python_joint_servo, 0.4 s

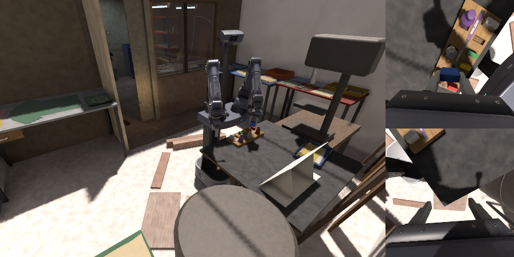R joints -42 12 -79 120 -6 46 -96, 304 -391 983, 0 0 -100, 90 -43 0, 88. L joints -57 38 -26 113 -1 44 -34, 351 5 956, 0 0 -100, -93 -36 0, 43. Torso joints 546. Base. Camera 1235 -1257 1759, -70 50 -51, 58 82 0
right.servo_j([-0.726, 0.203, -1.377, 2.093, -0.108, 0.801, -1.682])
right.gripper.move(0.088)
left.servo_j([-0.991, 0.665, -0.456, 1.972, -0.018, 0.762, -0.596])
left.gripper.move(0.043)
torso.move(0.546)
base.move(0.000, 0.000, 0.000)

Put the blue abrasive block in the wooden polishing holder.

left.servo_j([-1.095, 0.734, -0.335, 1.913, -0.022, 0.781, -0.589])
left.gripper.move(0.038)
